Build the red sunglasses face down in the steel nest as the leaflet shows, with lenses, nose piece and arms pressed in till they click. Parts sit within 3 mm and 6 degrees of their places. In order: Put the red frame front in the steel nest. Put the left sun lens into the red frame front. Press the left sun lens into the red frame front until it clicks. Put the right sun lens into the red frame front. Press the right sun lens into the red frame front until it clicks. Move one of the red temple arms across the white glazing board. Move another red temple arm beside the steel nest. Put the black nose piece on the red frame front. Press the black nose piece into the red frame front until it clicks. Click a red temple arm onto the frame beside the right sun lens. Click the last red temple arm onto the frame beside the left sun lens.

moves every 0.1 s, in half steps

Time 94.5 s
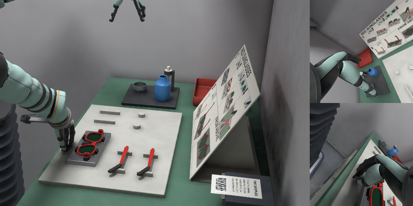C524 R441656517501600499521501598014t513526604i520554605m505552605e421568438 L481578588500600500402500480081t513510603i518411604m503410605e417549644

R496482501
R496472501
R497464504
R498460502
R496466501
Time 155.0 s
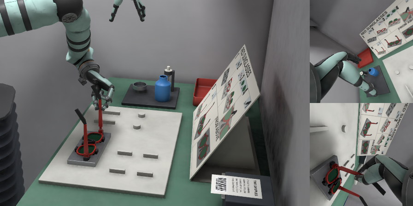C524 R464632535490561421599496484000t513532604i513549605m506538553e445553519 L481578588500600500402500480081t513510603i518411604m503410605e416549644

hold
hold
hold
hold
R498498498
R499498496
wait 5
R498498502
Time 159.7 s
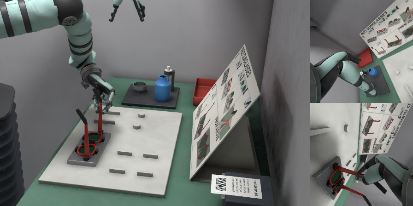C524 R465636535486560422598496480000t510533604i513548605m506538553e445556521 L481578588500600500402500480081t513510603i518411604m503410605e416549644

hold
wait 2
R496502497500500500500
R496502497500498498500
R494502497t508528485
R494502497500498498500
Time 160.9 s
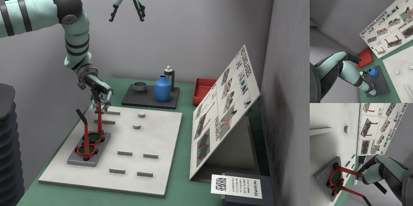C524 R464635535492560420598492484000t511533604i513548605m506538553e444556522 L481578588500600500402500480081t513510603i518411604m503410605e416549644

hold
hold
hold
hold
R497504495
R497506495
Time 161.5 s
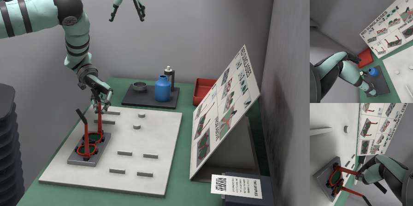C524 R464636535492560420598492484000t511533604i513548605m506538553e444556522 L481578588500600500402500480081t513510603i518411604m503410605e416549644

R497510495500498500500
R497512495t509528485
R497512495
R497512495
R499510496502500502500
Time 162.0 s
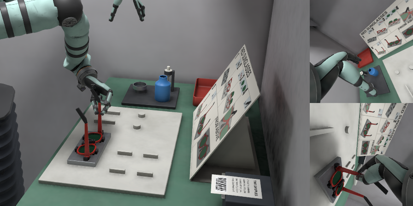C524 R464637535493560420599491485000t510534604i513549605m506538553e445557522 L481578588500600500402500480081t513510603i518411604m503410605e417549644

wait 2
R497508495
hold
Rt511528485
hold
R497504493
R497500493
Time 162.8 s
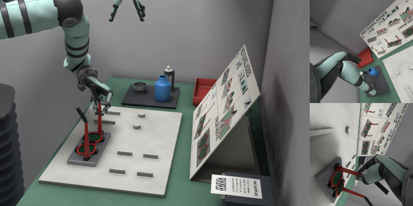C524 R464637535493560420599492485000t511533604i513548605m506538553e445557522 L481578588500600500402500480081t513510603i518411604m503410605e417549644

R497496495
R497496495t508522489i505478489
Rt502508497i501492497
R498498498t499500500i500501500
Rt499499500i500501500
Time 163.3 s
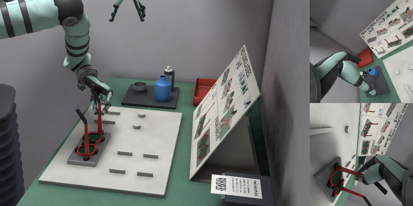C524 R464636535493560421599493485000t511532604i513550605m506538553e445556521 L481578588500600500402500480081t513510603i518411604m503410605e416549644

Rt500499500i500502500
Rt500498500i500502500
Rt501493500i500505500m500500501
Rt501489500i499508500m500501503
Rt501491500i499506500m500499504
Rt501495500i500503500m500498507
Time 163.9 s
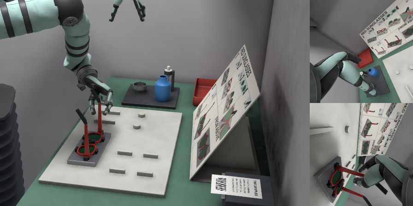C524 R464636535493560421599493485014t512522604i513558605m506538555e445556521 L481578588500600500402500480081t513510603i518411604m503410605e416549644

Rm500499504
Rm500501503
Rm500500502
R498494502m500500502
R497492506
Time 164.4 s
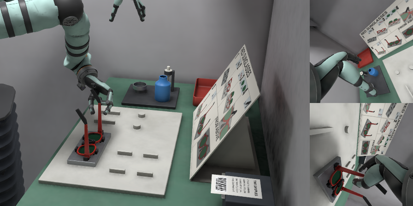C524 R464636535492560421599493485015t513520604i513558605m506537561e444556522 L481578588500600500402500480081t513510603i518411604m503410605e416549644

R498488514m500500501
R501482520
R502476527m500500501
R499474530
R500476526
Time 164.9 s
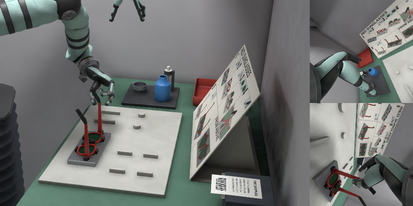C524 R464631542492560421599493485015t513520604i513558605m506537562e442553526 L481578588500600500402500480081t513510603i518411604m503410605e416549644

R499484518
R499490508
hold
hold
hold
hold
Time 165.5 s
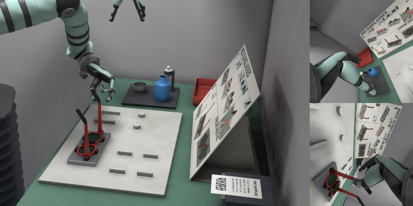C524 R464629544492560421599493485015t513520604i513558605m506537562e441552527 L481578588500600500402500480081t513510603i518411604m503410605e416549644

R499490506t500494500i500506500
R500482514t500488500i500511500
R500472524t500484500i500516500
R501462533t500486500i500513500e489490517
R500452542e484486522
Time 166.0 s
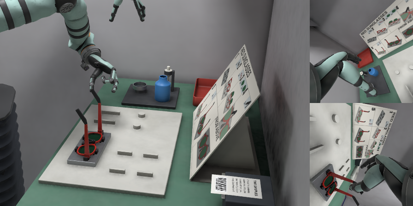C524 R465623550492560421599493485039t512505604i513575606m506537562e439550530 L481578588500600500402500480081t513510603i518411604m503410605e416549644

R503446549e481488529
R501448547e482490528
R500456536
R502468527
R500478516
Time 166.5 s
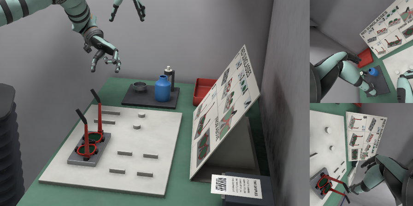C524 R466612561492560420599493485042t512502604i513576605m506537562e434546537 L481578588500600500402500480081t513510603i518411604m503410605e416549644

R499488506
hold
hold
hold
hold
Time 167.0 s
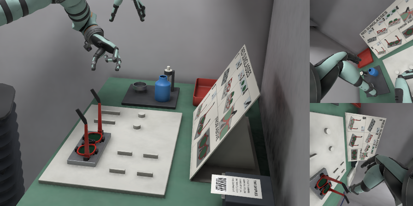C524 R466611561492560420599493485042t512502604i513576605m506537562e434545537 L481578588500600500402500480081t513510603i518411604m503410605e416549644

hold
hold
hold
hold
hold
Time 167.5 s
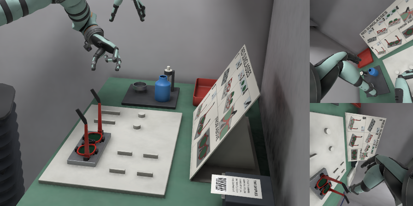C524 R466611561492560420599493485042t512502604i513576605m506537562e434545537 L481578588500600500402500480081t513510603i518411604m503410605e416549644

done
